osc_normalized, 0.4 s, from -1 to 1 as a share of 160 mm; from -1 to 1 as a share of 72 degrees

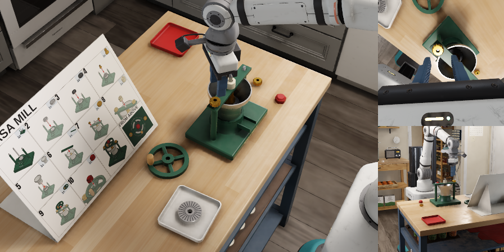R 537 50 220, 1 0 -100, 74 -67 1, 39. Base. Camera 142 834 1116, 33 -55 -77, -86 -52 0

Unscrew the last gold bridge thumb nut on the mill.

[0.003, 0.046, -0.053, 0.000, -0.002, -0.052, 0.29, 0.000, 0.000, 0.000]
